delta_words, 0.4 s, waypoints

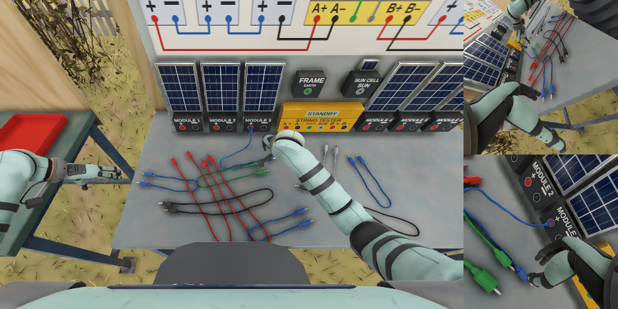R 138 580 416, 13 99 7, -24 -4 97, 26, tips 13 20 105, 18 59 106, 3 59 105. L -410 544 275, -6 99 12, -91 0 -42, 81, tips 13 10 103, 18 -89 104, 3 -90 105. Base. Head 0 54. Camera 632, 0 82 57, 100 0 0

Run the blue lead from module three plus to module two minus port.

R down 4 near 1 cw 3 open 1t500500500i500501500m499500500 L right 0 tipaway 0t500500500i500500500m500500500 B500500500
